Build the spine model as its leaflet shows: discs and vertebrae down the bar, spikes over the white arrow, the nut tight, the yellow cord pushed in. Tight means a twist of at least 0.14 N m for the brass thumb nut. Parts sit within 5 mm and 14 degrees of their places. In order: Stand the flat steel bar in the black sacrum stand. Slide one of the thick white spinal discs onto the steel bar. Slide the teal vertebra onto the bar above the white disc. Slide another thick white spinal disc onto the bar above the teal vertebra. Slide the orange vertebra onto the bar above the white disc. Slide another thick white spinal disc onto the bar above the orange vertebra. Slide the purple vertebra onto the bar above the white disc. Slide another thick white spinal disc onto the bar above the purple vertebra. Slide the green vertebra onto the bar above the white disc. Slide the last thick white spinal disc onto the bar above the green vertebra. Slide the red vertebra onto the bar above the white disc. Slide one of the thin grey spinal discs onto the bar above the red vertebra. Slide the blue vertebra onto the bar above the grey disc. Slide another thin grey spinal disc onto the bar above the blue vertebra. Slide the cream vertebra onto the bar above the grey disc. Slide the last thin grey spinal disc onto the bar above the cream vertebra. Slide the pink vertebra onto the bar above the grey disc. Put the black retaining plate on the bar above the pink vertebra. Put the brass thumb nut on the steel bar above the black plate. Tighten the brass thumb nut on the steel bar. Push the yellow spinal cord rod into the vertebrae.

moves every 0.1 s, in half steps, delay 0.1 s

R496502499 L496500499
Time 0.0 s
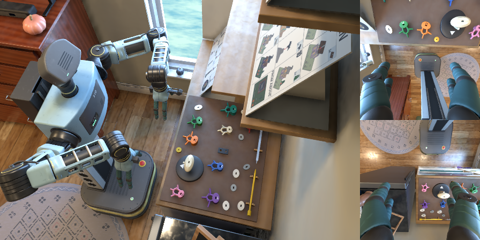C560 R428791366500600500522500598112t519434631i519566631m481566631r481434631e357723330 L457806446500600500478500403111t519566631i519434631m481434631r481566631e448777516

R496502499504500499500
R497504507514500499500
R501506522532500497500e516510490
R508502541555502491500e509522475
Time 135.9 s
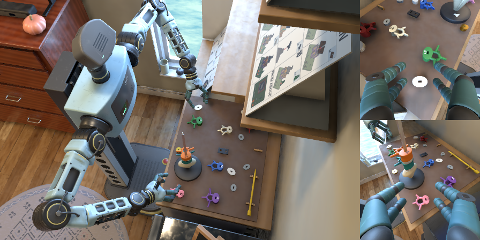C560 R461833364554564555571500430059t519462631i519537631m481537631r481463631e379747313 L495856479519577439405500470054t519535631i519465631m481465632r481535631e447764558

hold
L499498498
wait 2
L498498499
hold
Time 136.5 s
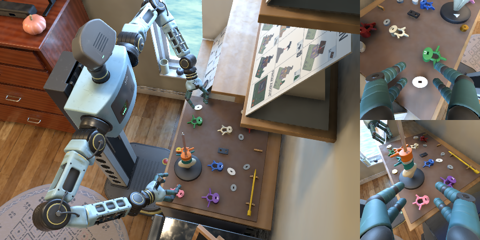C560 R461833364554564555571500430059t519462631i519537631m481537631r481463631e379747313 L495856478519577439405500470054t519535631i519465631m481465632r481535631e447765557

hold
hold
L498520501
L498538499
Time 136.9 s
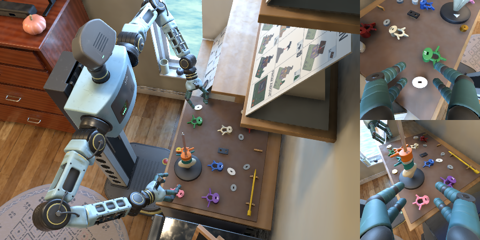C560 R461833364554564555571500430059t519462631i519537631m481537631r481463631e379747313 L495856478519577439405500470054t519535631i519465631m481465632r481535631e447765557

L498550499
L498548501
L498538501
L498528501
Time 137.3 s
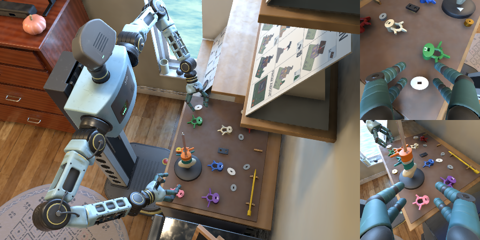C560 R461833364554564555571500430059t519462631i519537631m481537631r481463631e379747313 L495865478519576439404500470054t519535631i519465631m481465632r481535631e447773556

hold
hold
hold
Lt500494500i500506500m500505500r500494500
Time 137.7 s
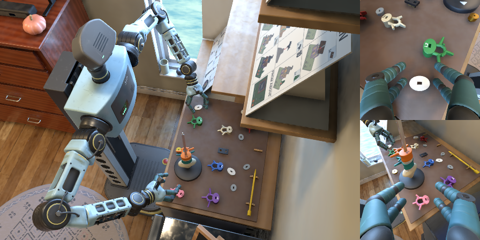C560 R461833364554564555571500430059t519462631i519537631m481537631r481463631e379747313 L495867478519577439405500470054t519535631i519465631m481465632r481535631e447775555

Lt500490500i500510500r500490500
Lt500495500i500505500r500490500
Lt500495500i500505500m500505500r500495500
Lt500497500i500504500m500506500r500496500
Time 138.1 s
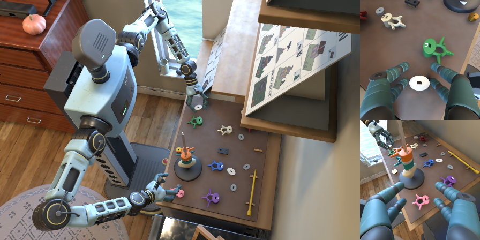C560 R461833364554564555571500430059t519462631i519537631m481537631r481463631e379747313 L495867478519577439405500470040t519528631i519472631m481469632r481528631e447775555

hold
Li500503499m500504499r500497499
Lt500496499i500507498m500509498r500491498
Lt500493498i500511497m500514497r500486497
Li500511497m500514496r500486496
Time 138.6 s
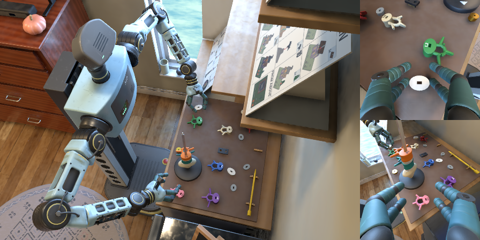C560 R461833364554564555571500430059t519462631i519537631m481537631r481463631e379747313 L495867478519577439405500470029t519524631i519478630m481471631r481527631e447775555

L498496501t500503501i500496501m500505500r500498500
L498478501r500498500
L499452498m500506499r500497500
L501416489m500507499
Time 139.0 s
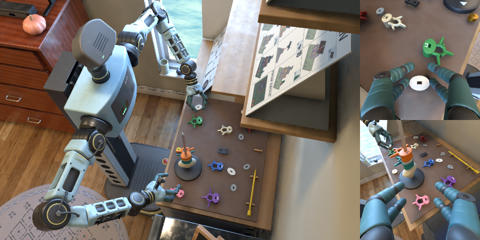C560 R461833364554564555571500430059t519462631i519537631m481537631r481463631e379747313 L495865478519577439405500470029t519524631i519478630m481471632r481528631e447772556

L504390474m500508499r500495500
L504382445500502500500m500508499r500494500
L508386419498504501500r500493499
L512390402498504501500m500508499r500492499
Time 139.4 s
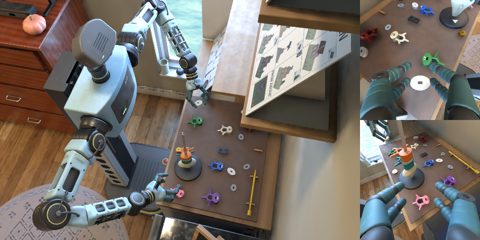C560 R461833364554564555571500430059t519462631i519537631m481537631r481463631e379747313 L496847472519577439404501471033t519525631i519476631m481473632r481529632e448763557

L513392398498504501500m500508498r500491498
L509392399m500509498r500490498e536564472
L503392400499504498500e548570461
L495390400499504498500r500489497
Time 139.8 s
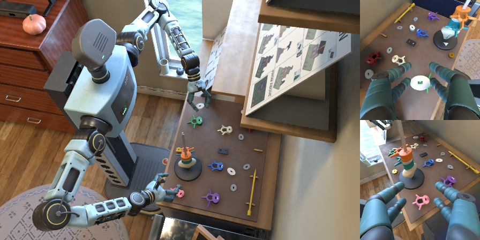C560 R461833364554564555571500430059t519462631i519537631m481537631r481463631e379747313 L498828454518577438404500473033t519525631i519476631m481473632r481529632e454773553

L487390402m500510497r500488497
L479390404498504501500r500488497
L470390407m500511497r500488497
L460390409500504500500r500487497
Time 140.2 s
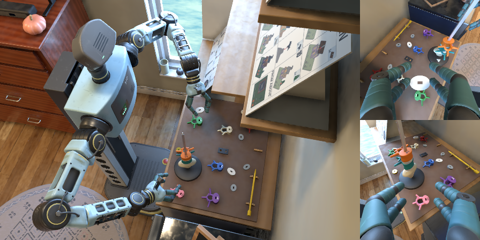C560 R461833364554564555571500430059t519462631i519537631m481537631r481463631e379747313 L496808436516577438403500475033t519525631i519476631m481473631r481528632e467785539

L452392411499504498500m500512497r500487496
L444392413499504498500r500486496
L441394416498504501500m500513497
L441400422498504501500r500486496
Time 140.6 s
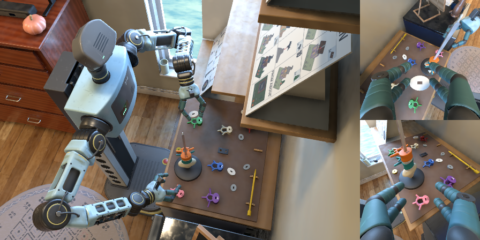C560 R461833364554564555571500430059t519462631i519537631m481537631r481463631e379747313 L487789420516577438403501477033t519525631i519476631m481472631r481527631e483785517

L443408432m500514496r500485496
L455428446500504500500m500515496
L468446463e523458438
L480470480m500516496r500484496
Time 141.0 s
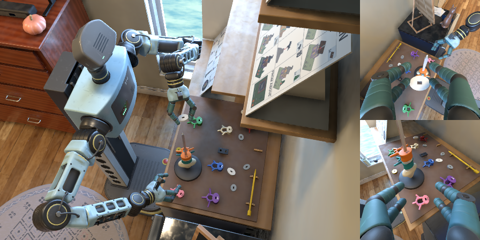C560 R461834363554564555571501430059t519462631i519537631m481537631r481463631e379747313 L479774408514577438402501479033t519525631i519476631m481472631r481527631e491777499

hold
Lm500517496
Lr500483496
Lm500518495
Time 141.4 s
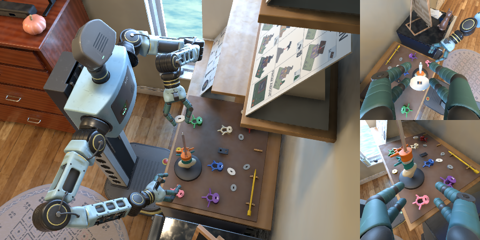C560 R461833364554564555571500430059t519462631i519537631m481537631r481463631e379747313 L477771406514577438402500479033t519525631i519476631m481472631r481527631e491775497

Lr500482495
Lm500519495
L499498504r500481495
L500498506m500520495
hold
Lm500520494r500480494
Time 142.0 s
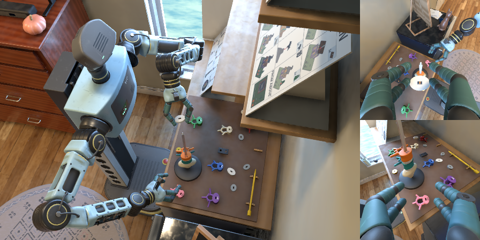C560 R461833364554564555571500430059t519462631i519537631m481537631r481463631e379747313 L477771406514577437402500479033t519525631i519476631m481473631r481527631e491775498

Lm500521494
Lr500479494
hold
L499500496m500522493
L501502481r500478493
L503504464m500523493
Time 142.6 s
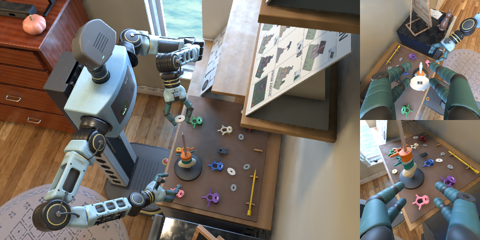C560 R461833364554564555571500430059t519462631i519537631m481537631r481463631e379747313 L477771405514577437402500479033t519525631i519476631m481473631r481527631e491775497

L506504445499502498500r500477493
L508504442
L506504451499502498500m500524492
L503502470r500476493
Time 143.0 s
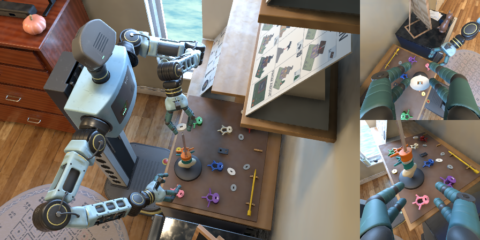C560 R461834363554564555571501430059t519462631i519537631m481537631r481463631e379747313 L479772395513577438402501480033t519525631i519476631m481473631r481527631e492774489

hold
L499498498m500525492r500475492
hold
Lm500525491
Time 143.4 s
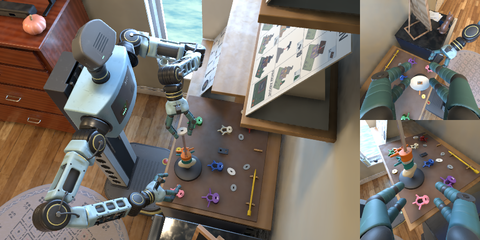C560 R461833364554564555571500430059t519462631i519537631m481537631r481463631e379747313 L479772393513577437402501480033t519525631i519476631m481473631r481527631e492773487

Lm500526491r500474491
hold
L497500503
L497502505m500527491r500473491
L499504504
L499506502m500527490
